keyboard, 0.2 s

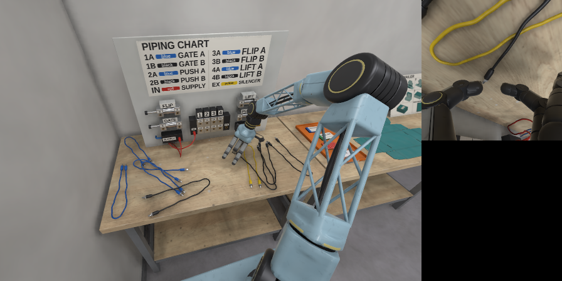R 151 706 765, -28 96 5, -47 -9 -88, 31, tips 0 -28 158, 30 124 158, 0 26 160, -30 124 158. Base. Head -16 40. Camera 749, 0 64 77, 100 0 0

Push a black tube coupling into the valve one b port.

> f15 w1 i2 j3
